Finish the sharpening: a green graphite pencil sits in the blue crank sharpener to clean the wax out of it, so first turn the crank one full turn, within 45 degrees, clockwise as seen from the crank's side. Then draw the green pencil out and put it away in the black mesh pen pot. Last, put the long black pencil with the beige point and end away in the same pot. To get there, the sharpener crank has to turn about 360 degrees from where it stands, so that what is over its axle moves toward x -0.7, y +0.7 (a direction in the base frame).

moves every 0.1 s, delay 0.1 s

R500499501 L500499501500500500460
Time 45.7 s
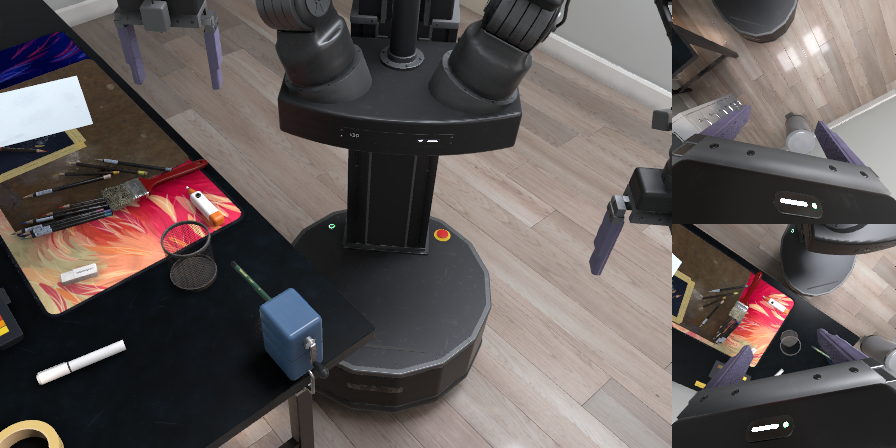C546 R442646461500600500599500489110e472567539 L601664382500600500599500490110e594579465

L493501501500499501460
L481505501500496503460
L467508500501494504500
L456511500502492506460
R500500501 L451513500502491507460
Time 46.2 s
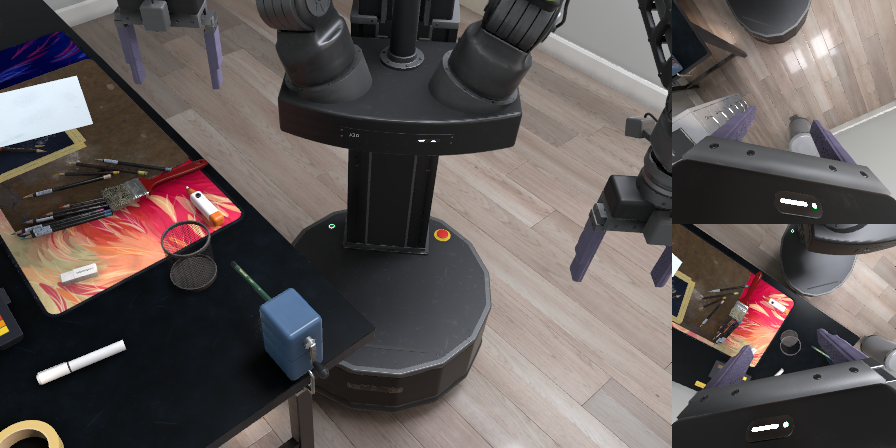C546 R442646461500600500599500489110e472567539 L591666382495600501600505496089e592579464

L449513500501491507460
L449512500501490507465
L449512500502490507500
L449513499502491507500
L450513499501491507500
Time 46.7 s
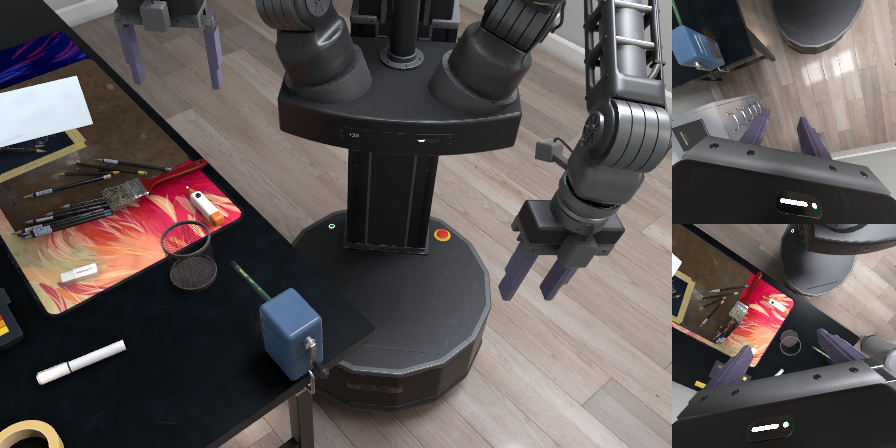C546 R442646461500600500599500489110e472567539 L563674381482598503597517515044e585582460

L449513500501490507500
L450513500501490507500
L450514499501491507500
L452516498501491507500
L453520498501490508500
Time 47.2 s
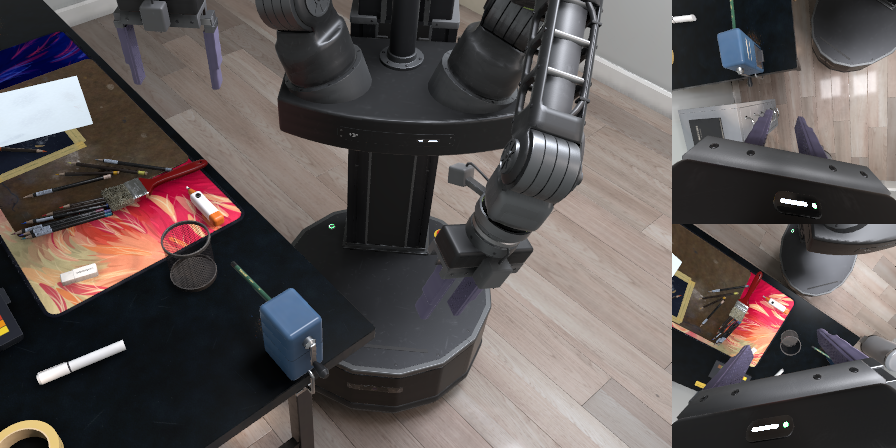C546 R442646461500600500599500489110e472567539 L535682380470595501590528533040e577586456

L455524498501490508500
L458528498501491507500
L460531498501491507500
L464535497501490507500
L468538497501490507500e487523487
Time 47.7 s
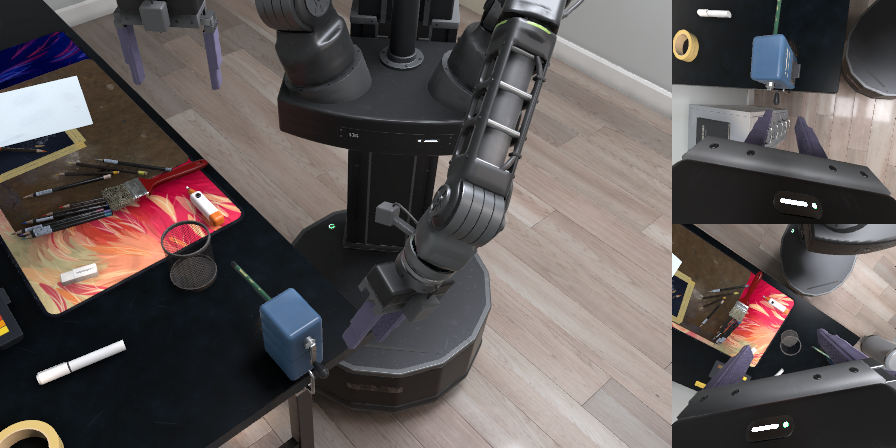C546 R442646461500600500599500489110e472567539 L510698378458591498578537550040e568595450

L472538497500493506500e487525488
L478536498500496504500
L484531498
L489522498
L493512499
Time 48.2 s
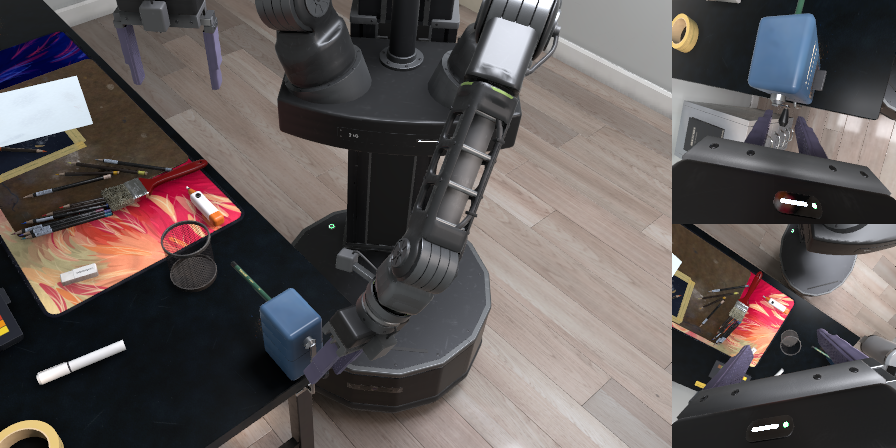C546 R442646461500600500599500489110e472567540 L497717377452588495571541557040e561608443

L498504500
L501500501499500500500
hold
L501499500500500500460
L501499500500500500500
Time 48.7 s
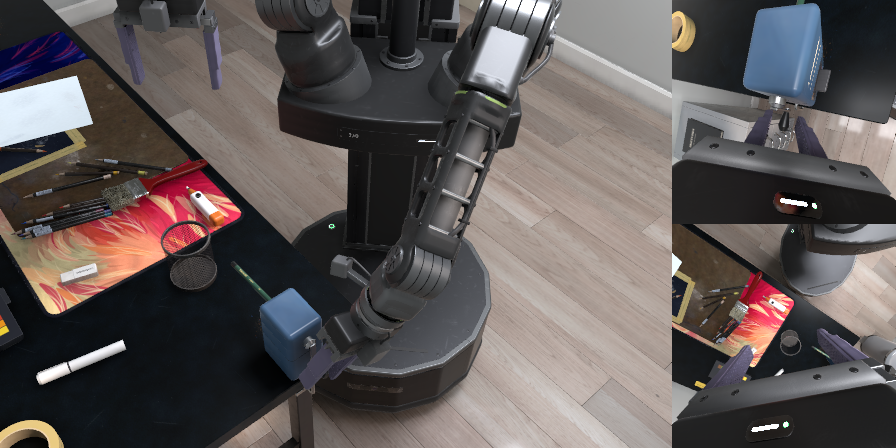C546 R442646461500600500599500489110e472567540 L496719377452588495571542557040e560611442

hold
hold
hold
hold
hold
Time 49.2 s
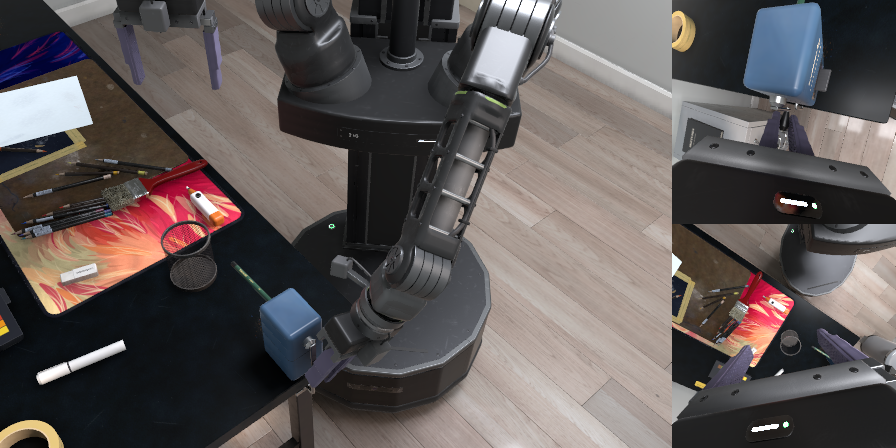C546 R442646461500600500599500489110e472567539 L496719377452588495571542557016e560611442

L498499499
L495498496
L491496494
L489493492
L488488491
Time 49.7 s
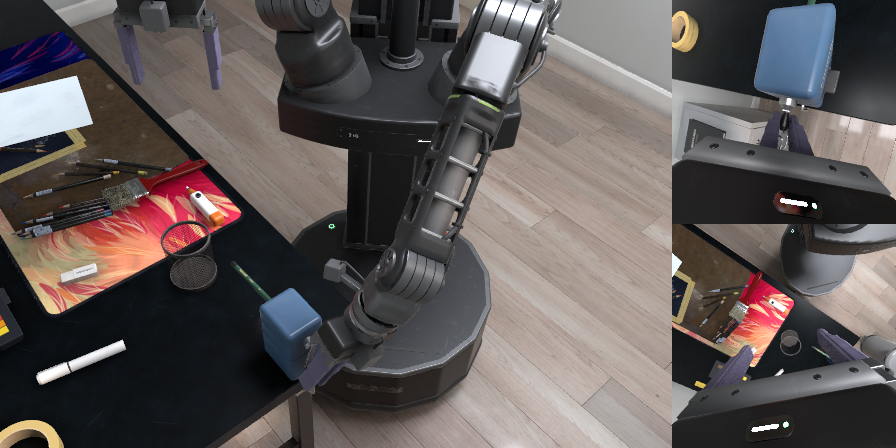C546 R442646461500600500599500489110e472567539 L493719374452588495571542557015e558613442

L489484492
L492480494
L495478497
L500477500
L504478503
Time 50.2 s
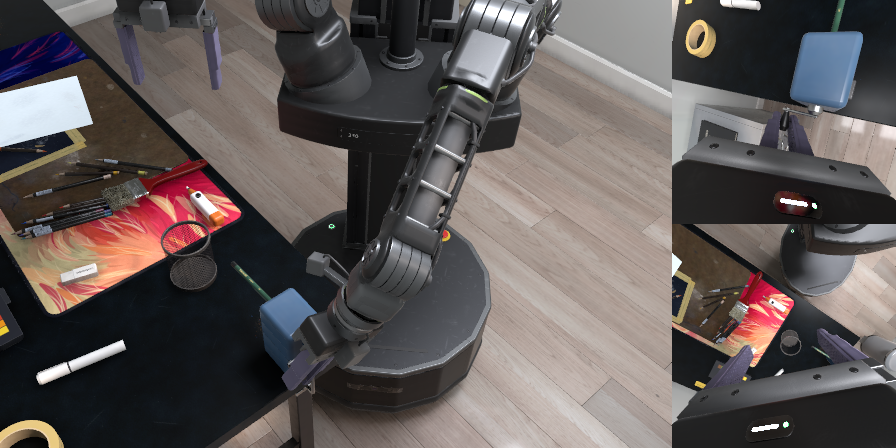C546 R442646461500600500599500489110e472567540 L488709370452588495571542557015e555614443

L508480507
L511482509
L514486512
L516490513
L517496514
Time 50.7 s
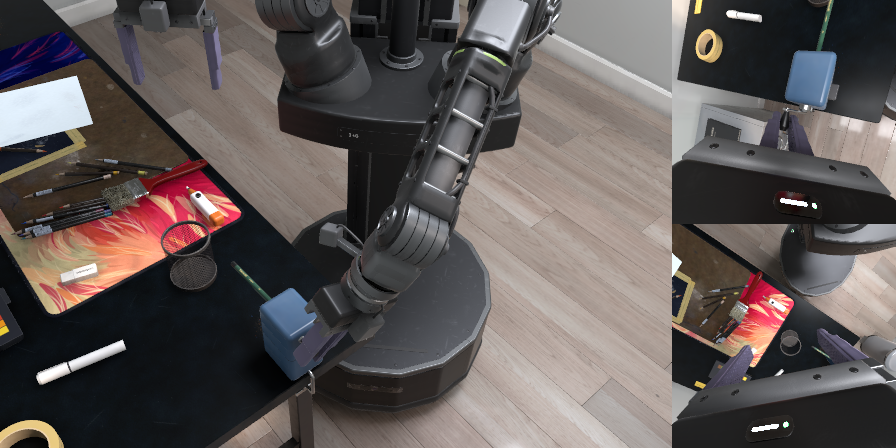C546 R442646461500600500599500489110e472567540 L494700375452588494570542557015e559604446

L518501515
L517506514
L515510512
L512515510
L509518508
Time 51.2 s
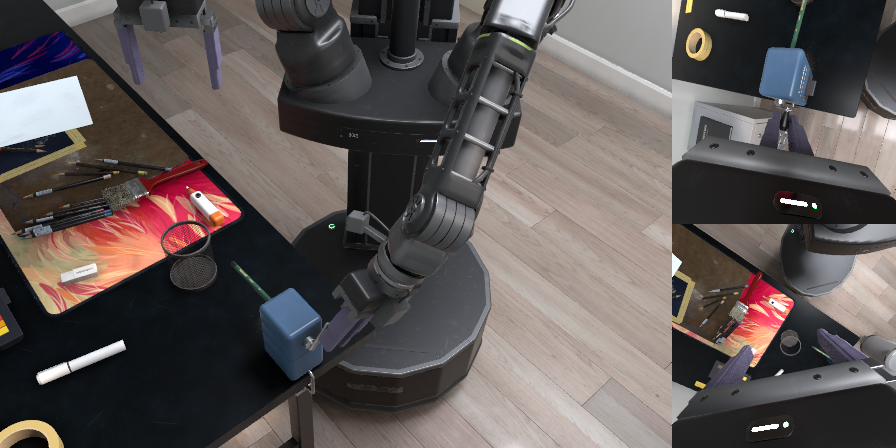C546 R442646461500600500599500489110e472567539 L502703381452588494571542557015e565597449

L505520505
L501520501
L497519498
L493518495
L490515492
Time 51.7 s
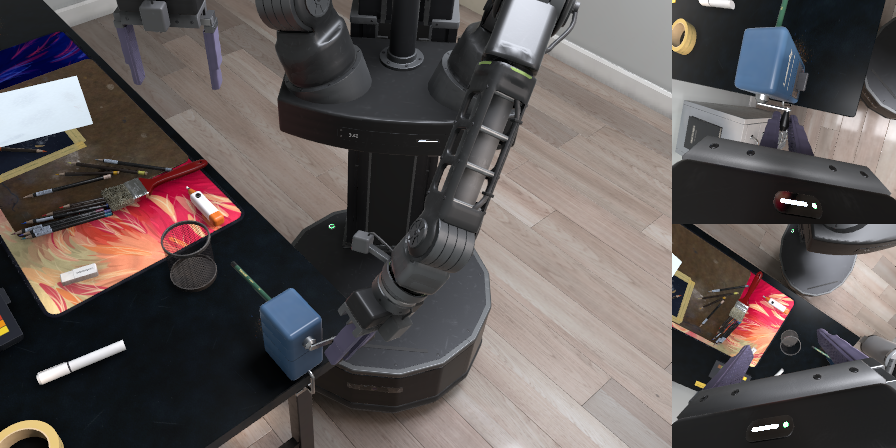C546 R442646461500600500599500489110e472567539 L503714382452588495571542557015e566601446

L487512490
L487507490
L489503492
L494500495
L498499499
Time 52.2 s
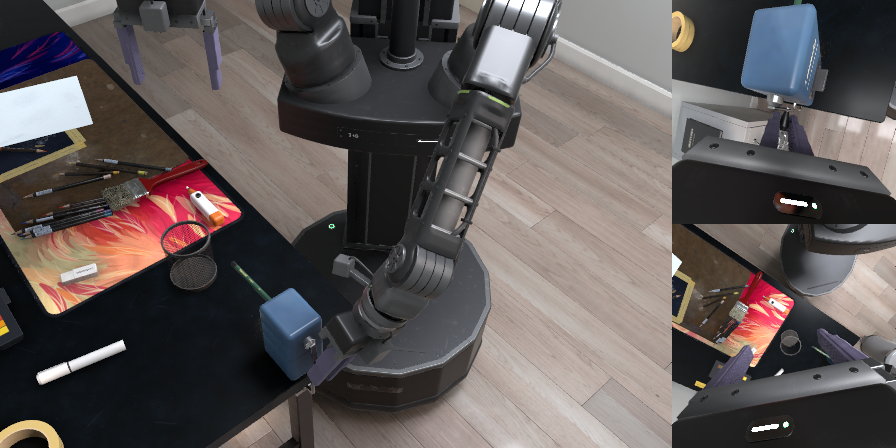C546 R442646461500600500599500489110e472567540 L496719377452588495571542557015e561610442

hold
hold
hold
R499500502499501500460 L500499501499500500517
R492507506498504502460
R483515511496507503460 L501499501500500500500
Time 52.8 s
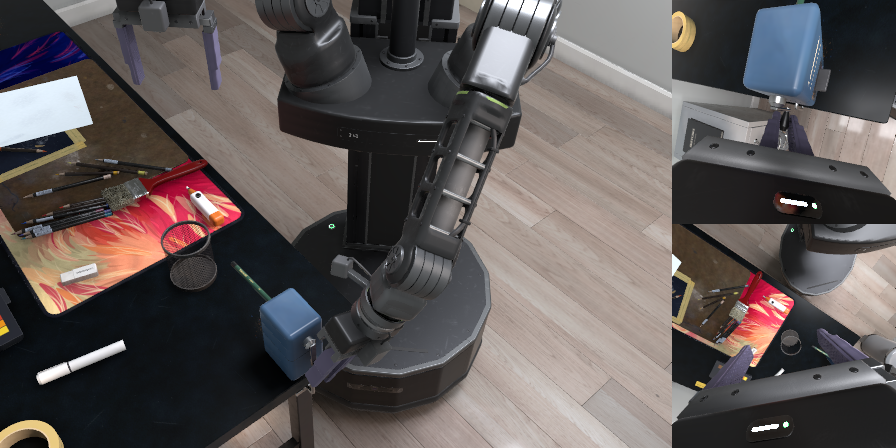C546 R441646461500600499599500488110e473567540 L496719377452588494571542557015e561611442

R476520515495510504460
R471524517494512505460
R470525517493513505460
R470525517493514505460 L501498500
R469525518494513506460 L505489501
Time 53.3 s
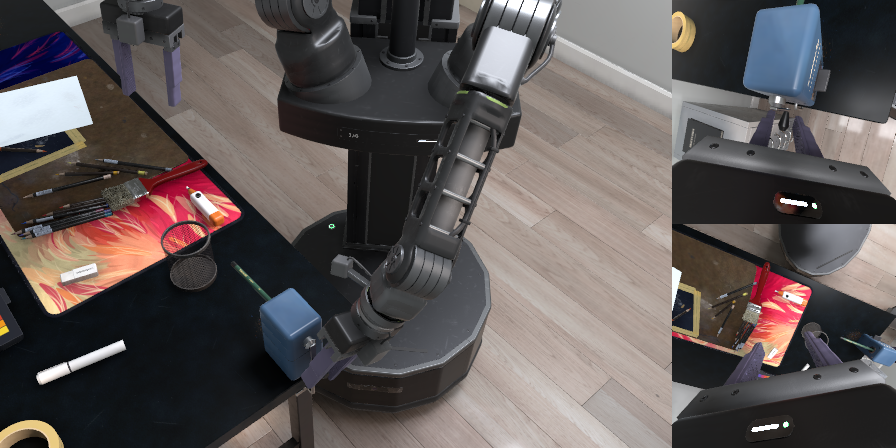C546 R426659469491599490594505467065e477568544 L496719377452588495571542557032e561611442

R469525518494513506461 L510477501
R469524518493513506500 L516464502499499497500
R469524518493513506500 L519456503499499494500
R469525519494513506500 L515453508498499491500
R469525519494514506500 L508456513498499489500
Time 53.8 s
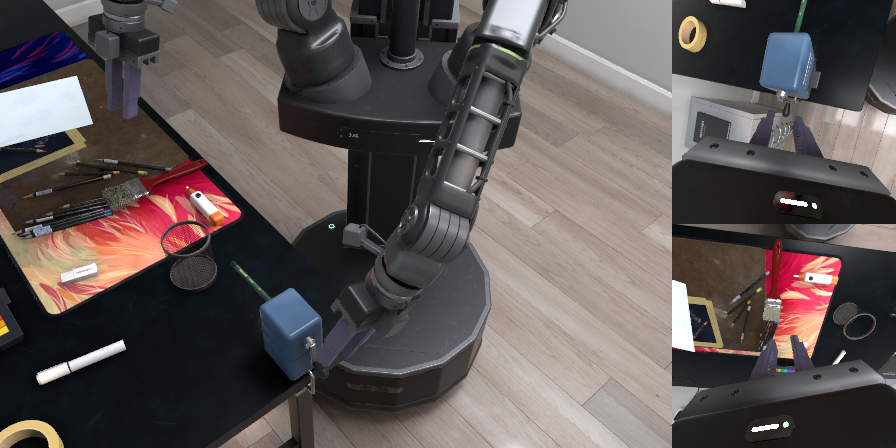C546 R409673479478596482582508444022e478567542 L503703378457590492572539557032e563600448

R468525519493514506500 L492468522498498488500
R469525518493513506500 L477481531498498487500
R469526517493513506500 L467492534498498487500e457494533
R470528516493513505500 L465498534498498487500
R472530513494513505500 L464500533497498487500
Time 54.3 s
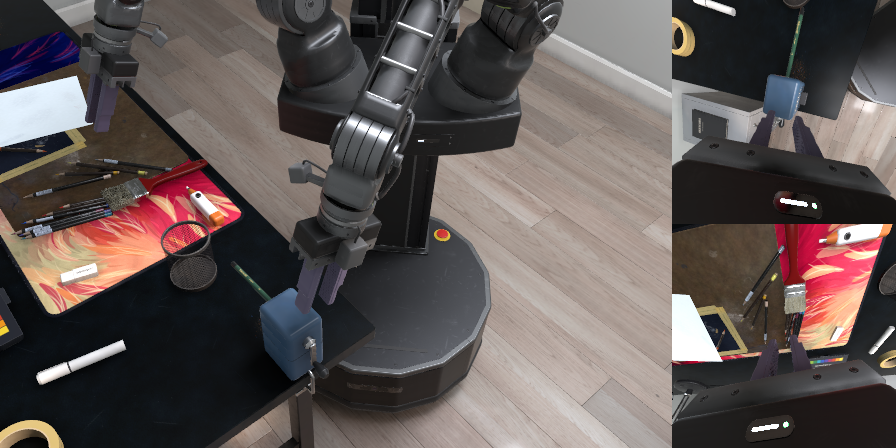C546 R391688488464591477565506424022e469566535 L493691392478597488577525559032e549588464

R474532509494514506500 L465500533497498487500
R477535506493514506500 L466503533497498488500
R479536503494513506500 L467508533497498488500
R483532500495511505500 L470518531497498488500
R489525499496509504500 L474526527498498489500
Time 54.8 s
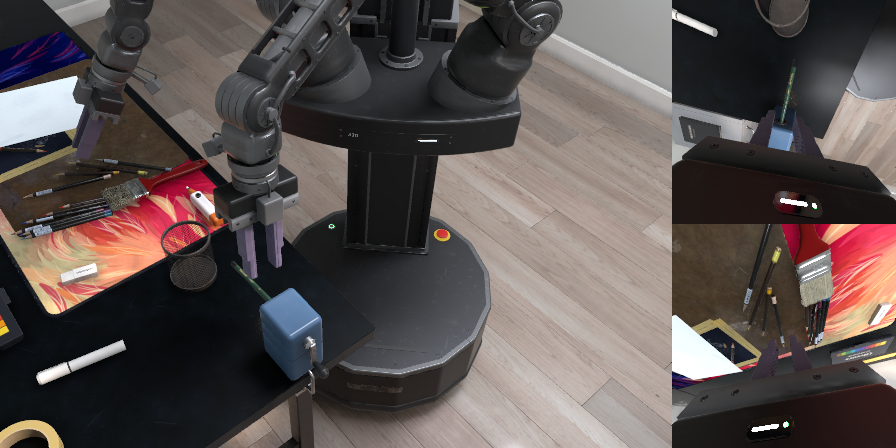C546 R378707491451584478544502410022e448572520 L473693409502598482579509561032e528596479

R496514499497505503500 L481532521498498490500
L488534516498499492500
R501499500 L494528510
L497519506
L499509503
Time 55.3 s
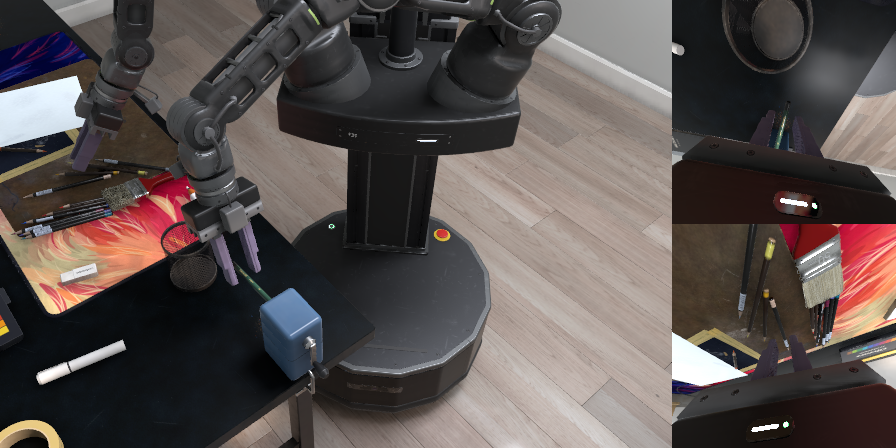C546 R376713491447582478538500407022e440577515 L465710418517596479578500563032e515614483

L500502502
hold
L501499501500500500500
hold
L501499500
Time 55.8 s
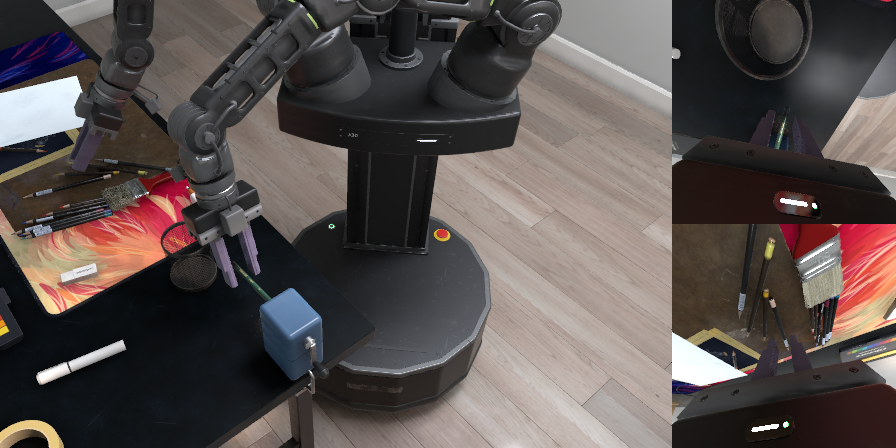C546 R376713491447582478538500407022e440577515 L465711418517596480578500562032e515616483

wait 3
R502498501 L502499501
hold
L501498501
hold
hold
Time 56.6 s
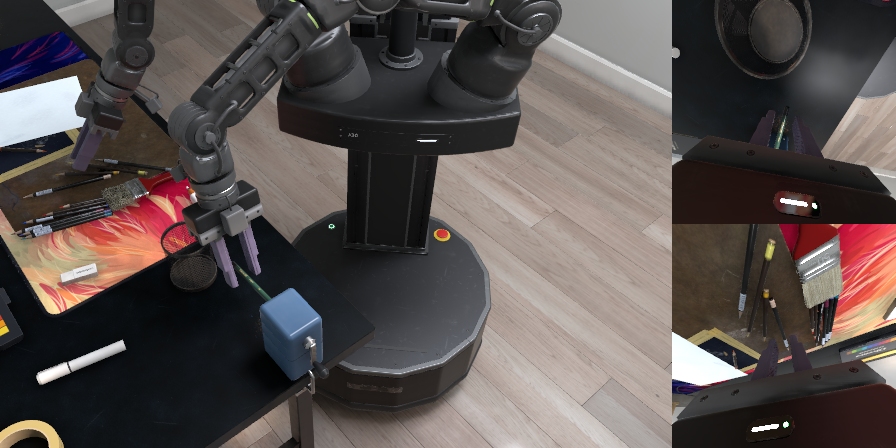C546 R376712491447582478538500407022e440577515 L465711418517596480578500562032e515615483

L501499501500500500468
hold
hold
hold
hold
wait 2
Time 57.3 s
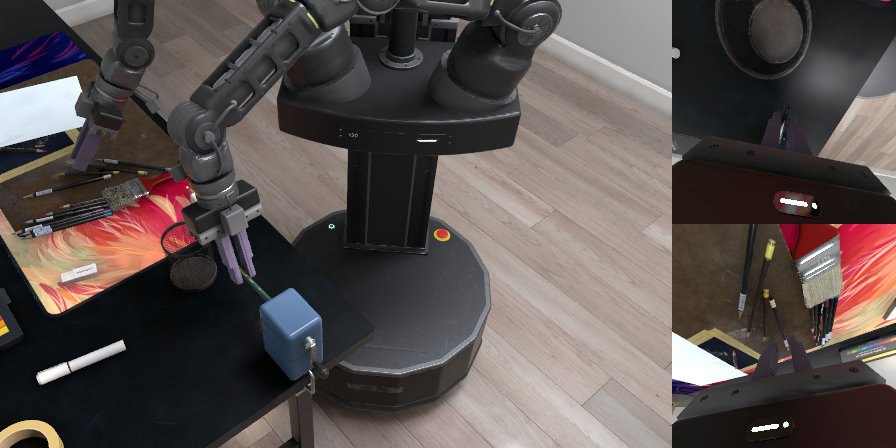C546 R376712491447582478538500407022e440577515 L465711418517596480578500562009e515615483

hold
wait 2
L499500504
L494500510
L490500516501500501500
L490498517503501502500
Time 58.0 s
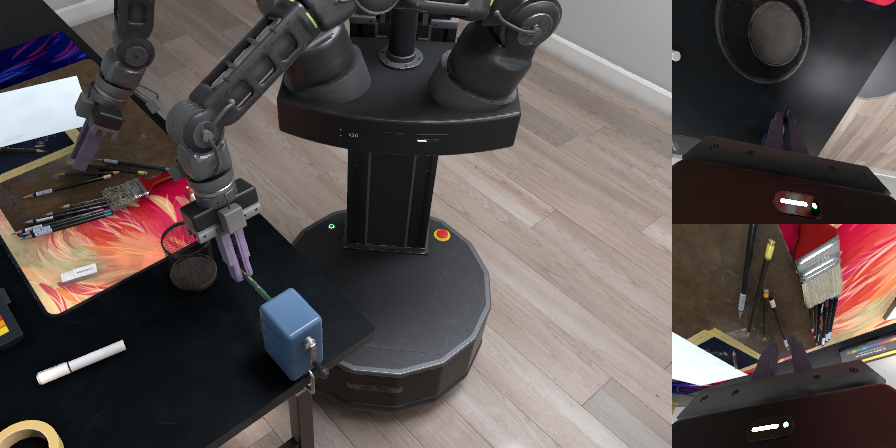C546 R376712491447582478538500407022e440577515 L464711420517596479578500562007e514616484

L492493516505502504500
L494487516509504507500
L497483515512505509500
L500481513514505510500
R501499500 L499480512515504510500
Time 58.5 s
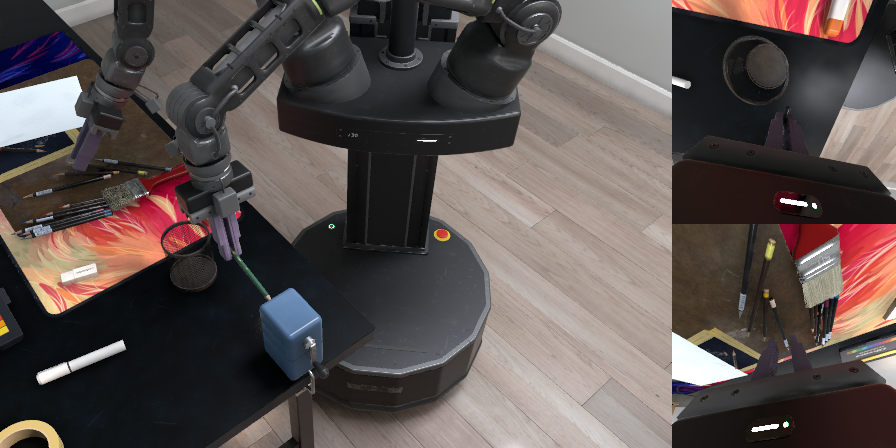C546 R376712491447582478538500407022e440577515 L459707429506599491581500558007e518609483

L496479511515503510500
L494477510515502509500
L491475510516500510500
L489473510516500510500
L488471508516500510500
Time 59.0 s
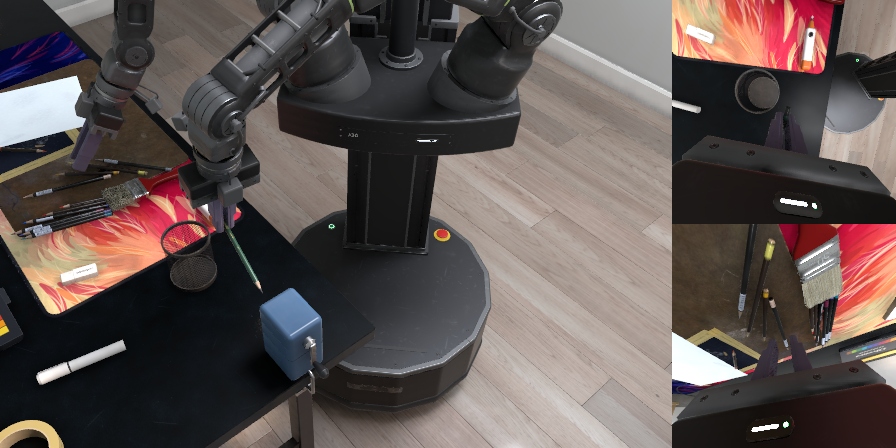C546 R376712491447582478538500407022e440577515 L456695434487597519584500554007e527602473

L487470508516499510500
L486470507516498510500
L486473507515498509500
L487478506512498508500e511517477
L488482506510498508500e517518470
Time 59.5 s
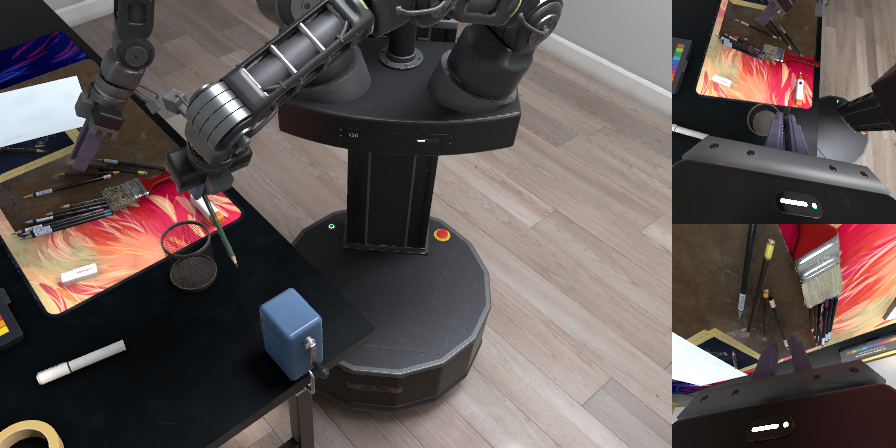C546 R376712491447582478538500407022e440577515 L448679438470584545583500556007e532608462

L486480504511496509500e515519475
L480480506512494510500e506517485
L474483510512492509500
L469488513510488508500
L470493512507487507500
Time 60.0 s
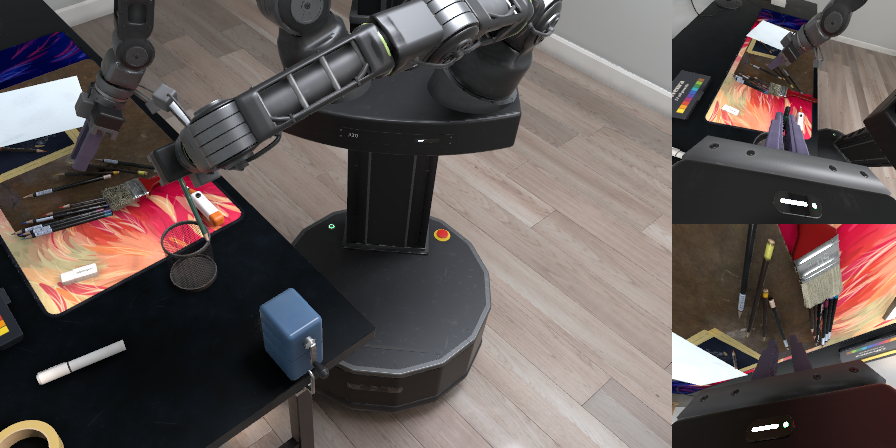C546 R376712491447582478538500407022e440577515 L437670441453567558578500563007e537616452

L476496510503488504500
L485498507501492502500
hold
L500499501500499500500
hold
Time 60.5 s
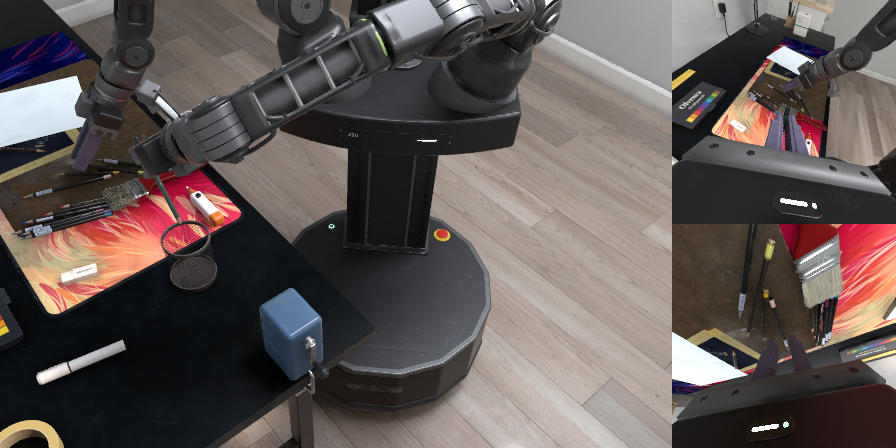C546 R376712491447582478538500407022e440577515 L426668445440560553566500575007e539613453

hold
hold
hold
L501499502
hold
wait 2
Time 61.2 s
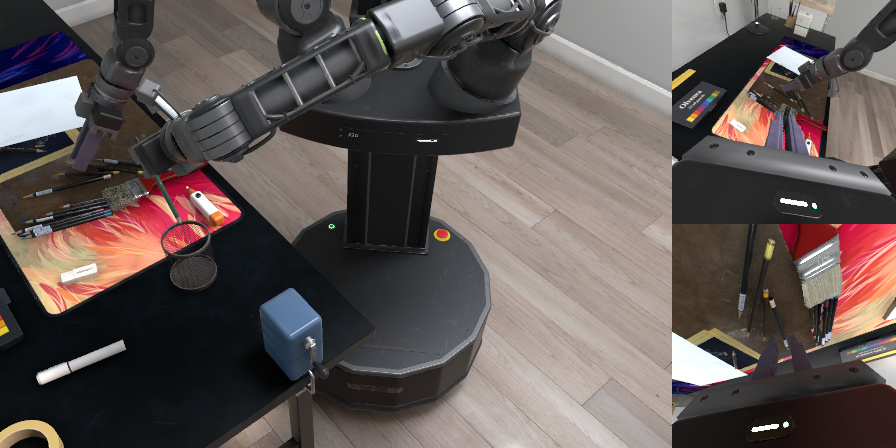C546 R376712491447582478538500407022e440577515 L426668445440560553566500575007e539612453

L503508500
L505519498
L506529496
L507534495
L508538495
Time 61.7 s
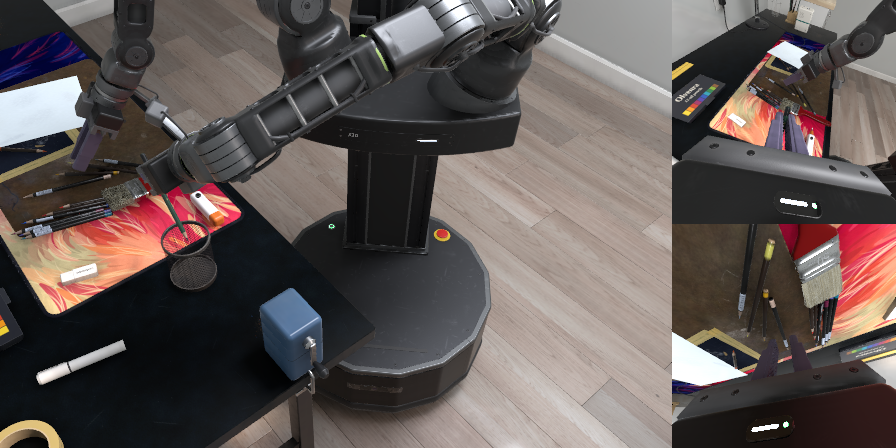C546 R376712491447582478538500407022e440577515 L428678444440560553566500575007e539615451

L507537495
L506531496
L505524497
L504518498
L504512499
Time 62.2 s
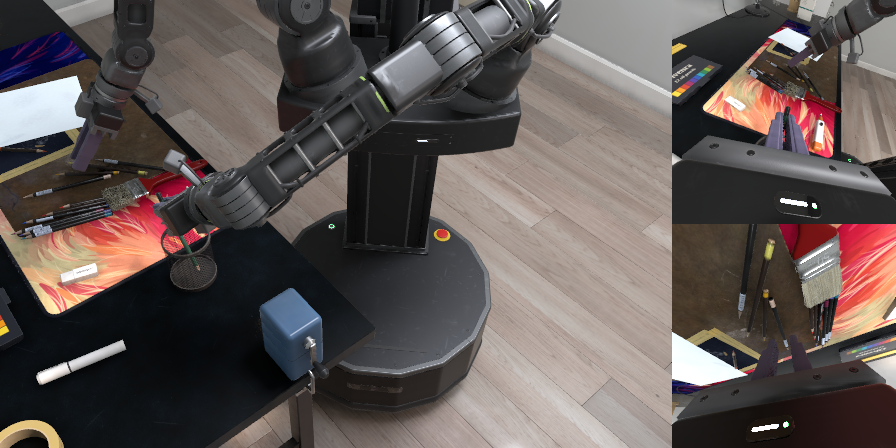C546 R376712491447582478538500407022e440577515 L431695442440560553566500575007e539625448

L503506500
hold
hold
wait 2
R497508499 L501498501500500500521
R494518498
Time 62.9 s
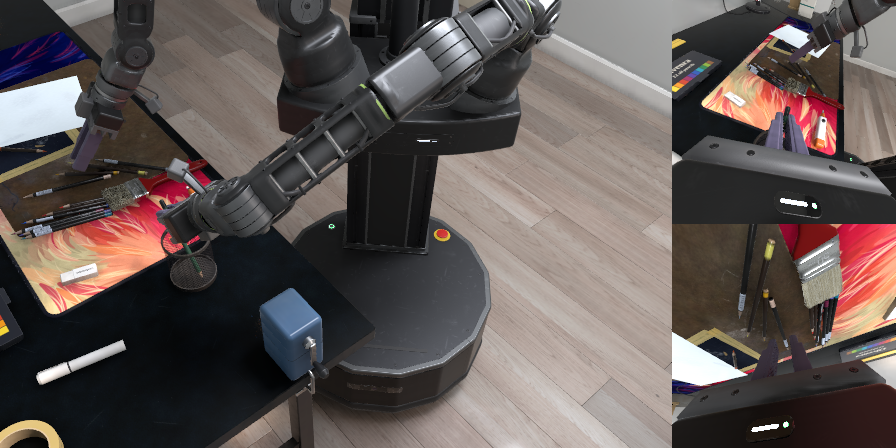C546 R376712491447582478538500407022e440577515 L431698441440560553566500575007e539626448

R494522498
R497520499500500500500
R500516500 L501499501
R501510501 L502498500
R501504501 L509492494
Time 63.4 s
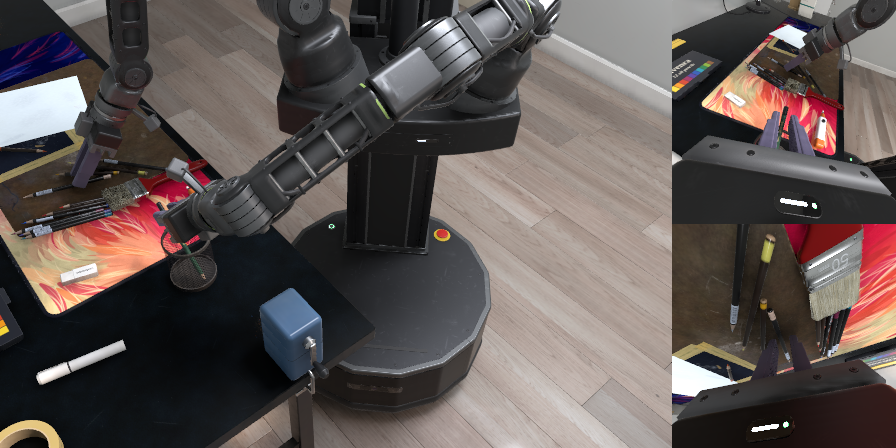C546 R373723490447582478538500408022e431585509 L431697441440560553566500575022e539626448

R501501501 L518484488
L528475489
L536469494
L540468507
L541472521
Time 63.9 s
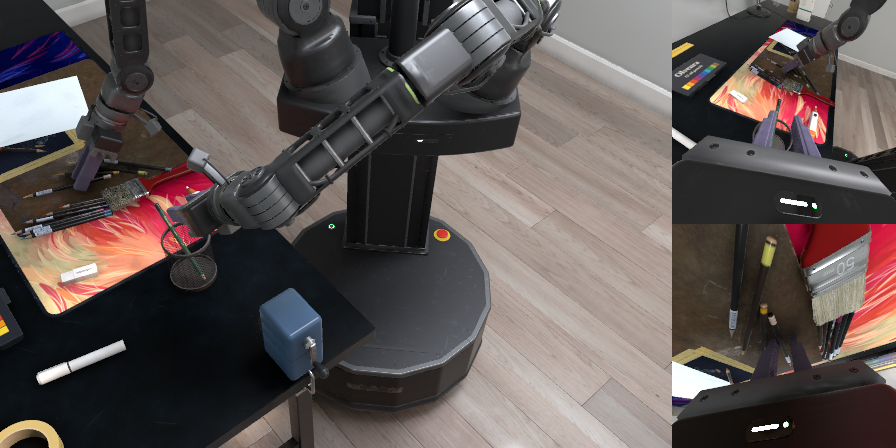C546 R373725490447582478538500407022e430587509 L442688436439560552565500576028e549616445

L541474529
L539475531500501500500
L539476531
L538477530
L531481525
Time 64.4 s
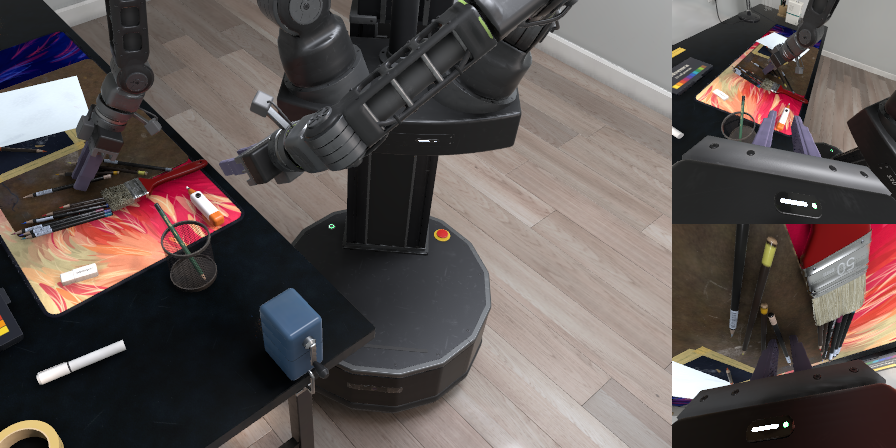C546 R373725490447582478538500407022e430587509 L463674450439560552565501576028e571593450

L522486519
L512492511
hold
hold
hold
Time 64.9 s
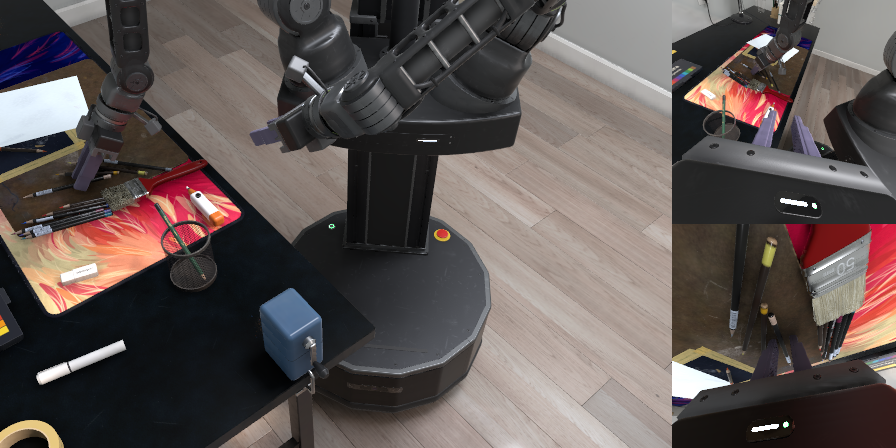C546 R373725490447582478538500407022e430587509 L473668458439560552566500576028e580585456

R501498501500500500478
hold
hold
hold
hold
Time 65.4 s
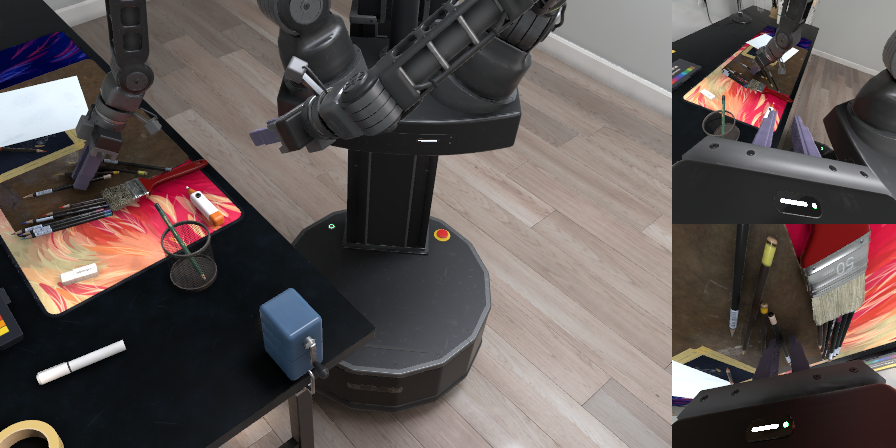C546 R374724490447582478538500408014e430586509 L473668458440560553566500575028e580585456

hold
R501498500
R501489500
R503478499500500499500
R509468495500503495500
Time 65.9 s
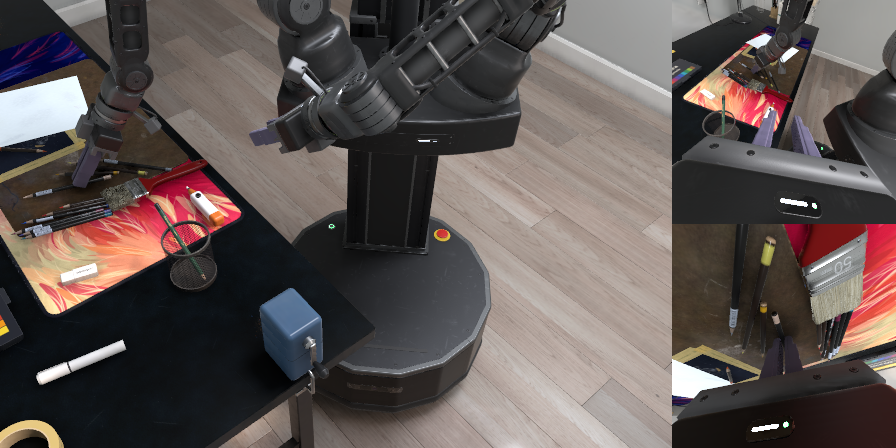C546 R374723490447582478538500408006e431585509 L473668458440560553566500575028e580585456

R514464491501505492500
R514474490501503493500
R511488492500502495500
R508494495500501497500
R507494496500501497500
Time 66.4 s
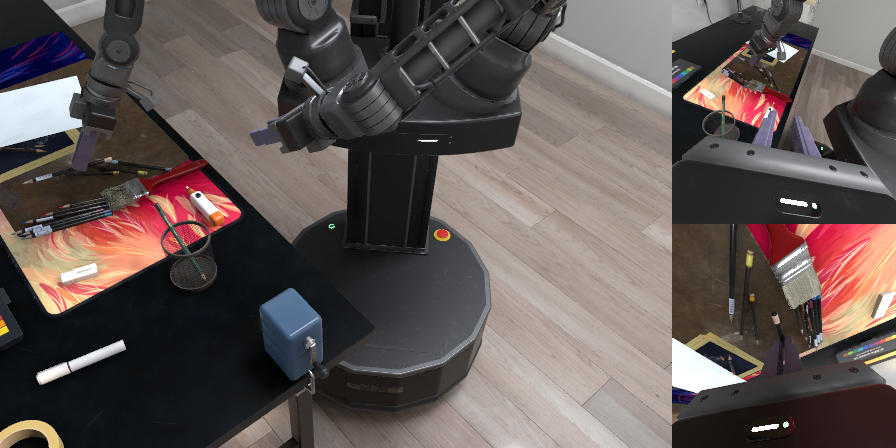C546 R379709486455587482533497406006e445574515 L473668458440560553566500575028e580585456

R508494496500501497500
R509494496500501497500
R509495496501502497500
R508495495500502497500
R511499494500501496500
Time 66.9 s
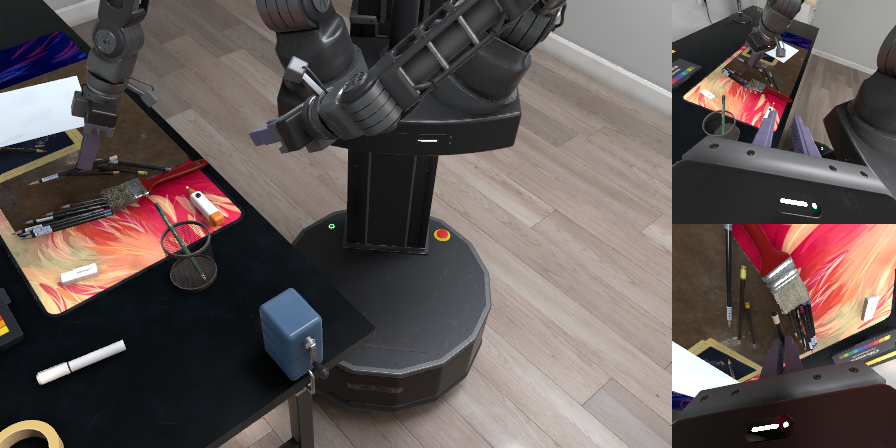C546 R383707483459590483530496405006e448572515 L473668458440560553566500575028e580585456

R510498496501501496500e516498465
R507490493500502497500e528498451
R511483487500503496500e543502438
R519482485500504493500e547507440
R523483485500505491500e543511453
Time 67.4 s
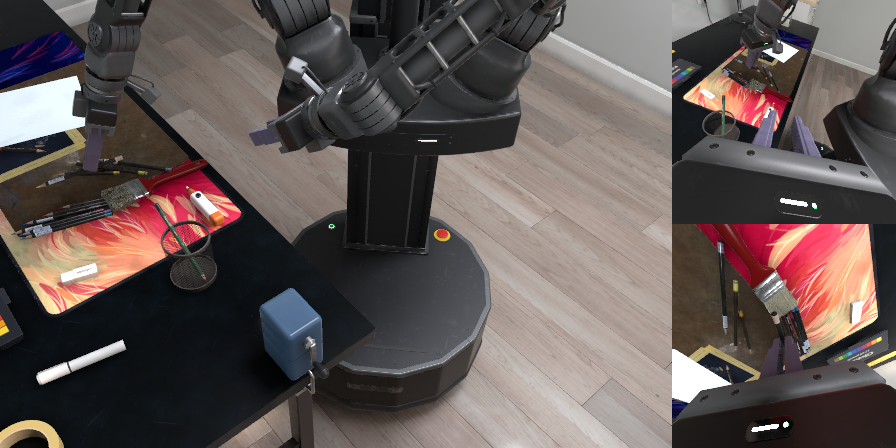C546 R388703478465592484527494404006e461572494 L473668458440560553566500575028e580585456

R527481481501506488500e542514460
R533477475501507485500e541517466
R537475473501508483500
R538474473501508482500
R536475472501508482500
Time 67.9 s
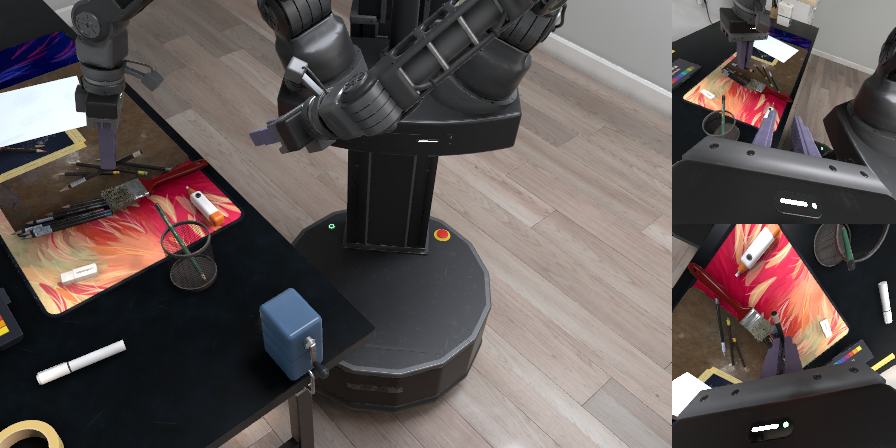C546 R404691466485598488513490401006e485579474 L473668458440560553566500575028e580585456

R535476472501508482500
R533476472501508482500e495495506
R532477472501508482500e484485518
R531477473500508482500e477482525
R531477473500508483500e473483526
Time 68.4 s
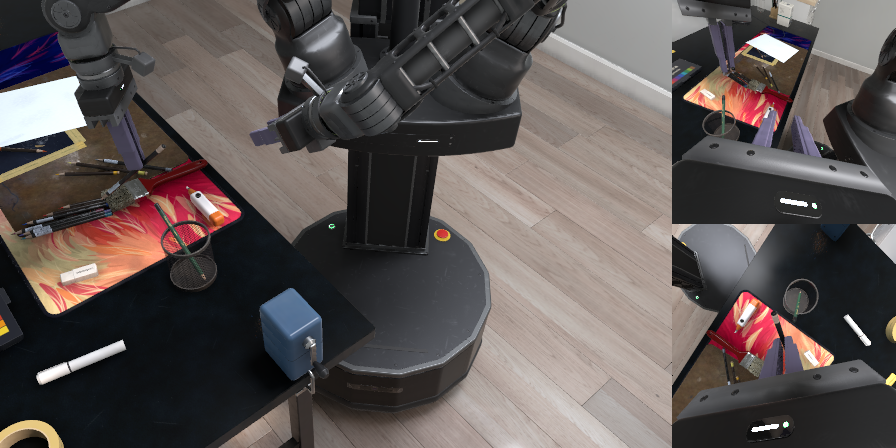C546 R423678450516598491495492400007e488578476 L473668458440560553566500575028e580585456

R530478473500508483500e471488523
R529480473500508483500e471493517
R528485473500508483500e471497512
R528489474500508484500e469499512 L501499501
R526495479500506489500e477499513
